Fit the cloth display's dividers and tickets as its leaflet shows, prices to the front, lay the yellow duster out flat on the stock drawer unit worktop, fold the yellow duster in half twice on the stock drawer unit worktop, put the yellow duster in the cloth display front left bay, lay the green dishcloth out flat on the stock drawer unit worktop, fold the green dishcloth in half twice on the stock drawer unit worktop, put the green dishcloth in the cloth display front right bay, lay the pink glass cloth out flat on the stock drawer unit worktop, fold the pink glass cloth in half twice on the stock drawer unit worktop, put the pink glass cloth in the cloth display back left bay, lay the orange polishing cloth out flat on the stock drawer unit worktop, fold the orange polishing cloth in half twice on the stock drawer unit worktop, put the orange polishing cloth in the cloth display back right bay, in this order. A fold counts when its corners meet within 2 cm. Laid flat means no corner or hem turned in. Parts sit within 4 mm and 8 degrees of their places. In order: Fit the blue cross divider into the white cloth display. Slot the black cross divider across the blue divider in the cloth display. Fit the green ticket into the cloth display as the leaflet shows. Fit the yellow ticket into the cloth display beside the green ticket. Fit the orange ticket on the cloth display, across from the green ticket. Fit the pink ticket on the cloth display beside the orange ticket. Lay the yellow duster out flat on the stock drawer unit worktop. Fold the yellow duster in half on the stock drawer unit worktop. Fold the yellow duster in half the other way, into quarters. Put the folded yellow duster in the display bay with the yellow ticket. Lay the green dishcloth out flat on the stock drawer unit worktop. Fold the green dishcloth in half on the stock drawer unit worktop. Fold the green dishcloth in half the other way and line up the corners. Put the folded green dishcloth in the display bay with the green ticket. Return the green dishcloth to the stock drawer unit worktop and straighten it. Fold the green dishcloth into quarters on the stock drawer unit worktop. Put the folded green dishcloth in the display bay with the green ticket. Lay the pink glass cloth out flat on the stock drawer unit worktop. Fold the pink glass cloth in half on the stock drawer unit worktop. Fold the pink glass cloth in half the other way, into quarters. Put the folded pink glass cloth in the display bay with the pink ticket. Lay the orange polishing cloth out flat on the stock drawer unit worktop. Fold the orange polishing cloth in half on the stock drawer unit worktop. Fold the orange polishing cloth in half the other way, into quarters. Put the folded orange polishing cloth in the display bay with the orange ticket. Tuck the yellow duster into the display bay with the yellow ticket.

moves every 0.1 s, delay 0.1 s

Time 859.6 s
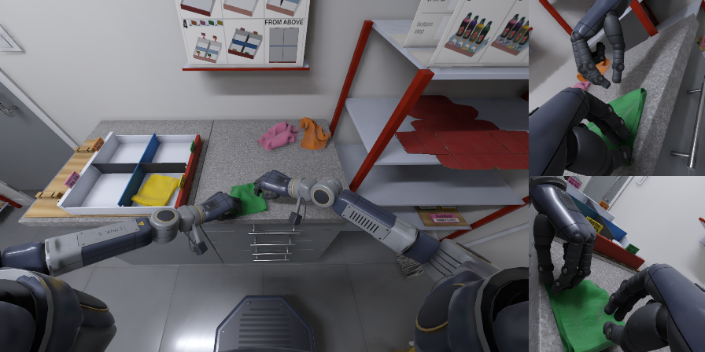C552 R498642341464591520421458545006t515536624i524557625m507557626r490540566l479539560e601609275 L475654328531591526430541441006t515464624i524443625m506442626r490460567l478461560e381585263 E500552

Lt500508502
hold
hold
hold
hold
hold
hold
hold
hold
hold
hold
Lt500508502
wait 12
Lt500508501
hold
hold
hold
L500499499
L500495499500499501500
L500491499t501506502
L499487499i500499500
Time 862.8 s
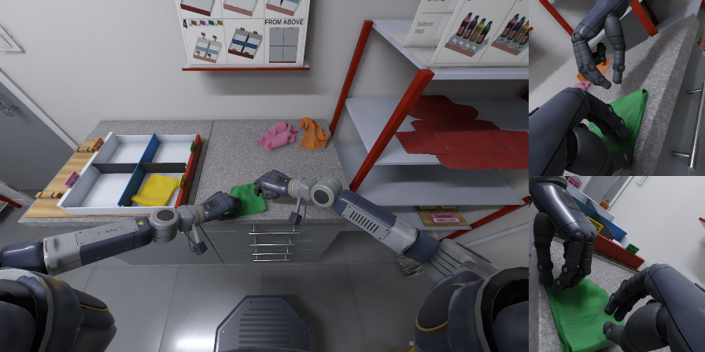C552 R498642341464591520421458545006t515536624i524557625m507557626r490540566l479539560e601609274 L475652328530592526430540441012t515470625i524443625m506442626r490460567l478461560e380582264 E500552

L495486500t500497500
L492487502500500499500t499496499i500498500m500498500
L490488503t499496499
L491489503501500499500t500498499i500498500
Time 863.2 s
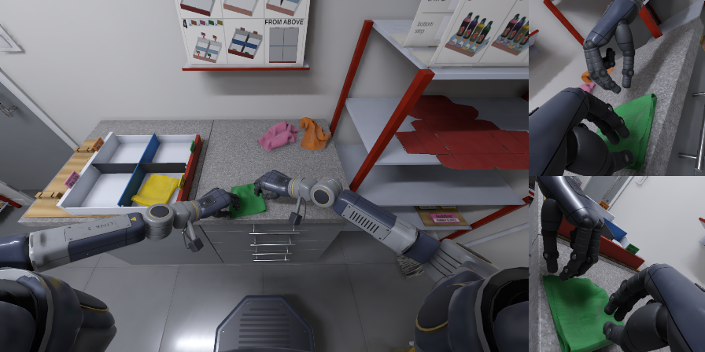C552 R498642340464591520421458545006t515536624i524557625m507557626r490540566l479539560e601609274 L473647329531591526431541440012t515469625i524442625m506442626r490460567l478461560e379578263 E500552

L493492503
L495495502
hold
L500499499
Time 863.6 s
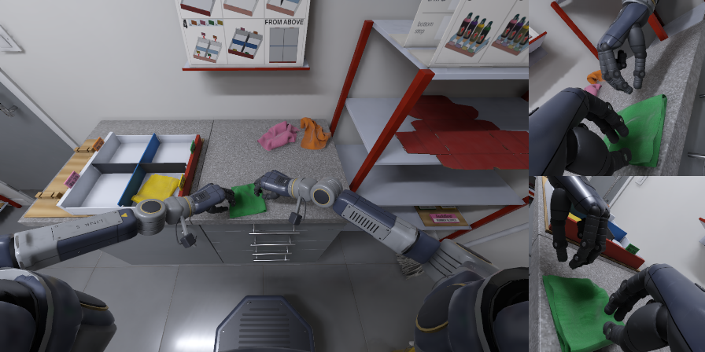C552 R498642341464591520421458545006t515536624i524557625m507557626r490540566l479539560e601609274 L469644330532591527431542441012t515467625i524440625m506440626r490460567l478461560e377575261 E500552

hold
L500499499
L501499499t500502500i500498500m500498500
R499501498 L504500498501500499500
R497503496 L507501497502500498500t500504500i500497500m500496500
R495505494 L510502496502500498500t500504500i500497500m500496500
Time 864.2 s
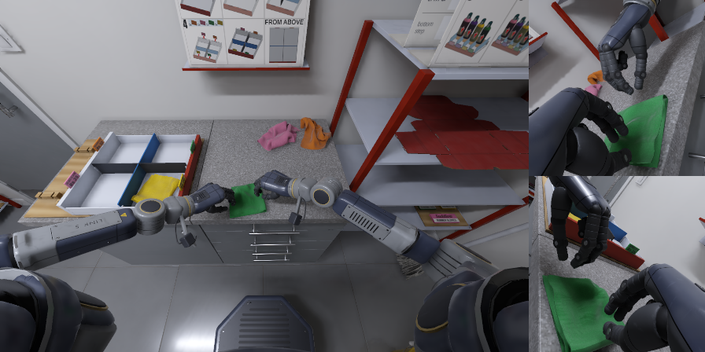C552 R498643340464591520421458545006t515536624i524557625m507557626r490540566l479539560e600609274 L470644330532591528431542441014t515468624i524438625m506439626r490460567l478461560e378576260 E500552

R493506493 L513503494502500497500i500497500
R492506493 L514503494503500496500t500504500i500495500m500495500
R492507493 L513504495503500497500
R493508493 L513506496502500498500
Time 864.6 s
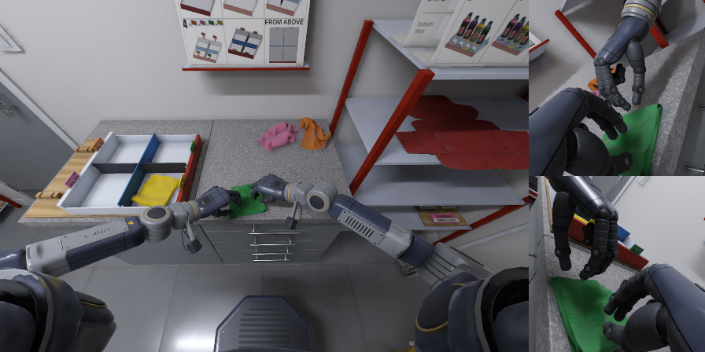C552 R494646338464591520421458545006t515536624i524557625m507557626r490540566l479539560e598612273 L476645329537587532434548443025t515473625i524433625m506433626r490460567l478461560e380587256 E500552

R495509494 L512508497
R497507496 L509507498t500501500
R498505497 L506505499
L503503499
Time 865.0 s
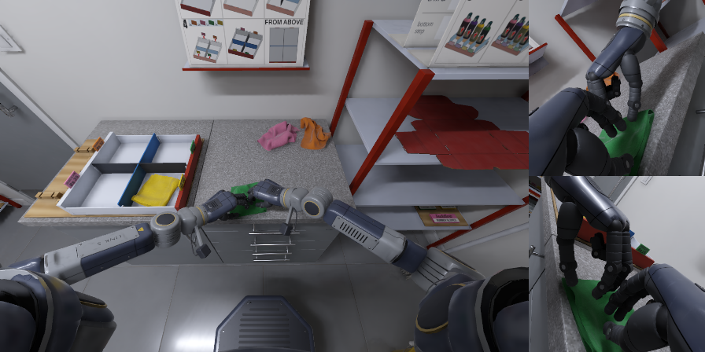C552 R492649336464591520421458545006t515536624i524557625m507557626r490540566l479539560e596614271 L480648328538587532434550443028t515474624i524432625m506431626r490460567l478461560e382591256 E500552

Lm500499500
Ri501502501
hold
hold
